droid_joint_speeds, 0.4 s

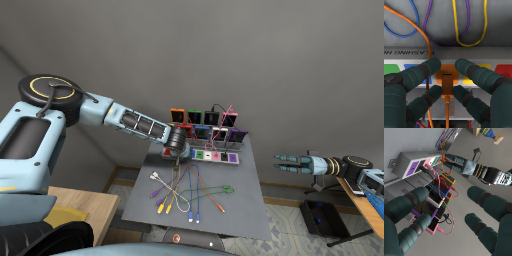R joints 22 76 -48 80 162 -80 -152, 411 -310 148, 9 97 -21, -58 22 78, 42, tips 19 -29 131, 19 29 132, -19 29 131, -19 -29 131. L joints 102 27 -129 114 64 -56 7, 450 96 61, 32 0 -95, 0 100 0, 14, tips 19 15 131, 19 -15 131, -19 -14 132, -19 13 131. Torso joints 740. Base. Camera 132 8 618, 66 9 -75, 13 -99 0

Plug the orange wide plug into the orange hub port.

[0.00, -0.01, 0.00, -0.01, -0.01, 0.00, 0.00, 0.62, 0.000, 0.000, 0.000, 0.000, 0.000, 0.000, 0.000, 0.000, 0.000, 0.000, 0.000, 0.000, -0.12, 0.03, 0.07, -0.05, -0.06, -0.05, -0.04, 0.87, 0.000, 0.000, 0.000, 0.000, 0.000, 0.000, 0.000, 0.000, 0.000, 0.000, 0.000, 0.000, 0.000, 0.000, 0.000, 0.000]
